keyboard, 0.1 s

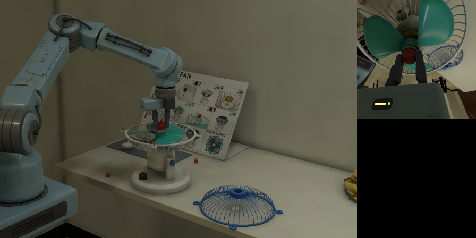R -32 533 1630, 0 100 0, 92 0 38, 27. Camera 735, 1 30 95, 100 -2 0

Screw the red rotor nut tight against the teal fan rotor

> s3 e11 x27
